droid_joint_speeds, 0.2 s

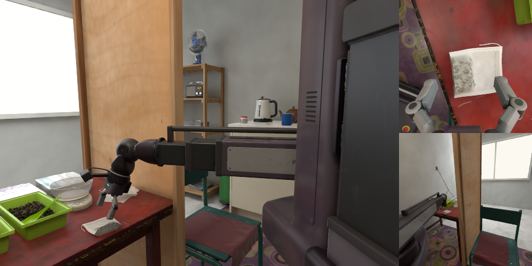R joints -68 61 64 14 -70 122, 263 639 59, -8 40 -91, 84 52 16, 70. Torso joints 456. Camera -438 463 375, 98 -15 -12, -16 -99 -1

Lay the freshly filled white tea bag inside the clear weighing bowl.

[0.00, 0.000, 0.000, 0.00, 0.00, 0.00, 0.00, -0.041]
